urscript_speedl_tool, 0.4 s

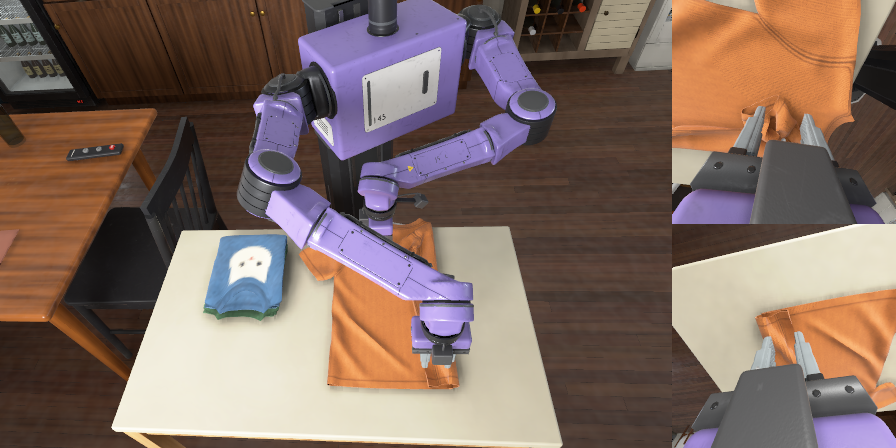R 113 812 345, 0 100 0, -100 0 6, 30. L 29 837 636, 0 100 0, 3 0 100, 52. Base. Camera 894, -7 76 64, 100 9 0

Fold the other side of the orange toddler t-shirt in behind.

speedl(in_tool([0.000, 0.000, 0.000, 0.00, 0.00, 0.00]), a=5) # right
rq_move(173) # right
speedl(in_tool([0.003, -0.005, 0.034, 0.00, 0.00, 0.00]), a=5) # left
rq_move(135) # left
set_base([0.000, 0.000, 0.000])
